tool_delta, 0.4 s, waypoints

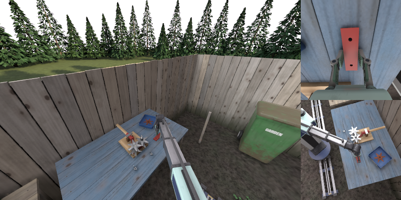R 88 824 734, 0 100 0, 73 0 -68, 39. Base. Camera 840, 0 48 88, 100 0 0

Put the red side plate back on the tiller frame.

R500500433500500500491 B500500500
